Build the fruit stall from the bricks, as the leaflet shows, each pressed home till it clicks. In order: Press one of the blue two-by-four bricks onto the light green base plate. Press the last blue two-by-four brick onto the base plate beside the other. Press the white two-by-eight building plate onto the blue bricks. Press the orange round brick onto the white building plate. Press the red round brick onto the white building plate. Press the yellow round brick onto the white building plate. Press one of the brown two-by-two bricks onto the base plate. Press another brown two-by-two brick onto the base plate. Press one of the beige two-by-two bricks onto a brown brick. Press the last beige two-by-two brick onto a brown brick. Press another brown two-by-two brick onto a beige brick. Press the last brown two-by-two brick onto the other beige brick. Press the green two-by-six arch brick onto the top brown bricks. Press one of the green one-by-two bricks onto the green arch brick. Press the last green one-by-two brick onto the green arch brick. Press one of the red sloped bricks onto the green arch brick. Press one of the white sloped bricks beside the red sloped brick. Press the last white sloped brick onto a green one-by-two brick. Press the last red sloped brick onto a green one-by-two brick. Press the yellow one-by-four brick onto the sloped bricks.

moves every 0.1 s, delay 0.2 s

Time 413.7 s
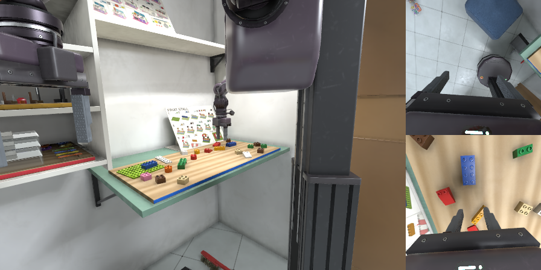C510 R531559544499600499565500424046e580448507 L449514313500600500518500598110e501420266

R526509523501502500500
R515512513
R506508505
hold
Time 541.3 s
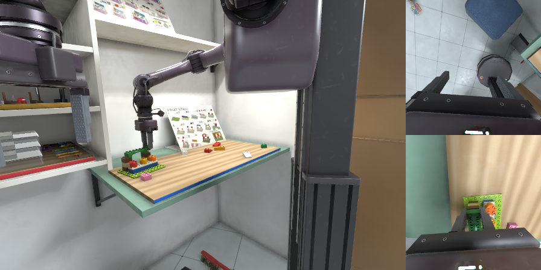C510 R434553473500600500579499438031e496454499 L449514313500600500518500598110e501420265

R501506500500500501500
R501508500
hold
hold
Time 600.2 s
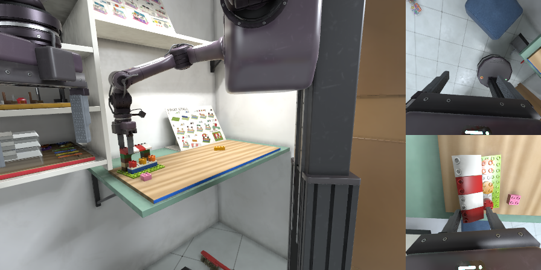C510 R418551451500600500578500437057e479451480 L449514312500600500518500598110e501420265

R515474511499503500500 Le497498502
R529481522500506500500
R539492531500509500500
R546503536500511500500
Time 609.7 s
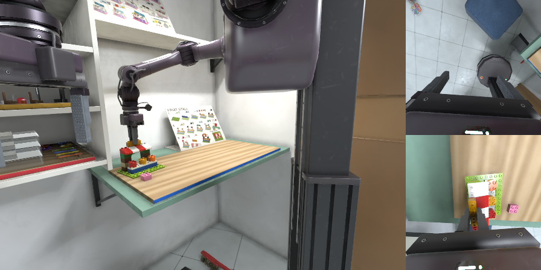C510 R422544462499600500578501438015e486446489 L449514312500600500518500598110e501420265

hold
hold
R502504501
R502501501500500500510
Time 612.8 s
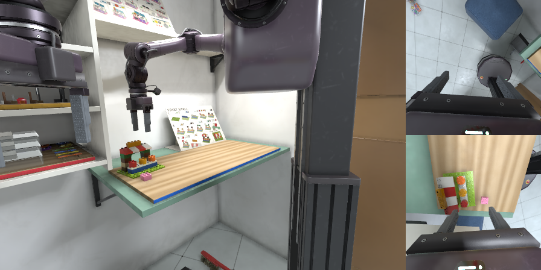C510 R438527443500600500578500438070e490433491 L449514312500600500518500598110e501420266

hold
hold
hold
hold
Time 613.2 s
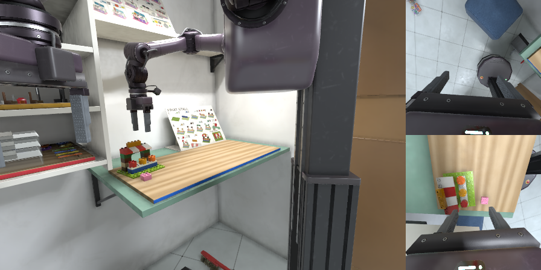C510 R438527443500600500578500438070e490433491 L449514312500600500518500598110e501420266

hold
hold
hold
hold
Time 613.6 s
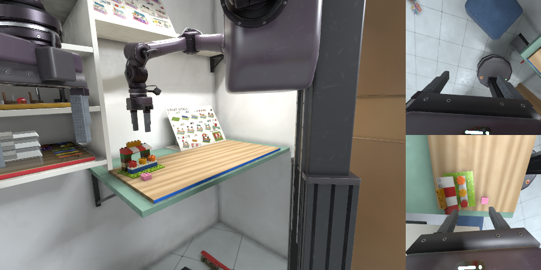C510 R438527443500600500578500438070e490433491 L449514312500600500518500598110e501420266

done
